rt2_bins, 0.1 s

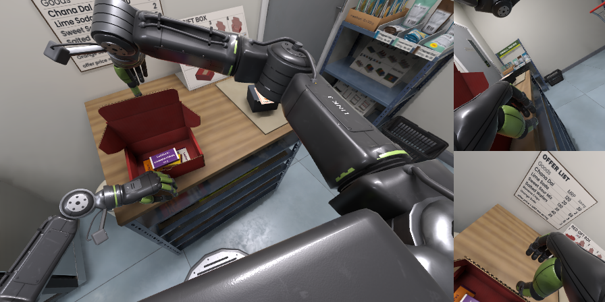R 584 69 1127, 9 2 -100, 98 18 9, 50, tips 14 13 125, 21 78 125, 4 78 125, -13 79 121, -27 81 109. L 359 66 892, -1 -51 -86, -22 84 -50, 6, tips 15 -36 124, 21 -58 126, 4 -58 125, -12 -58 122, -29 -60 110. Base. Head -20 54. Camera 93 -23 1433, 55 -20 -81, -34 -94 0

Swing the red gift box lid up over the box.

0 128 128 128 128 128 128 125 128 128 128 128 128 128 128 128 128 128 128 128 128 128 128 128 128 128 128 128 128 238 128 128 128 128 128 128 128 128 128 128 128 128 128 128 128 128 128 128 128 128
